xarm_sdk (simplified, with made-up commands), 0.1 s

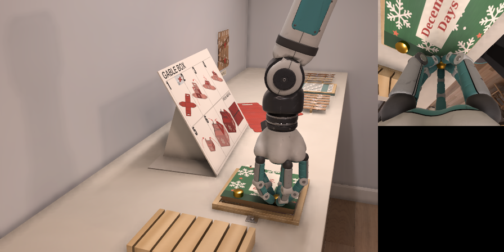R 555 42 845, 0 0 -100, -85 53 0, 17, tips 0 -16 146, 16 -6 146, 10 13 146, -10 13 146, -15 -5 146. Camera 519 776 1244, 28 -90 -32, -96 -29 -2
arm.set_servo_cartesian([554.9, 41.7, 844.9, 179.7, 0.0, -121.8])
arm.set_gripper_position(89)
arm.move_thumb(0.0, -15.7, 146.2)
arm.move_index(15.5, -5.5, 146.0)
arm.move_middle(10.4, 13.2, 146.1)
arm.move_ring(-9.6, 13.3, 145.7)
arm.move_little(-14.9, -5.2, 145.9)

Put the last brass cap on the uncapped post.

arm.set_servo_cartesian([554.6, 41.9, 844.0, 179.9, -0.1, -148.8])
arm.set_gripper_position(11)
arm.move_thumb(0.0, -5.3, 140.8)
arm.move_index(1.0, -0.6, 137.2)
arm.move_middle(1.9, -0.3, 137.3)
arm.move_ring(-1.2, 2.7, 138.6)
arm.move_little(-1.0, -1.8, 137.9)
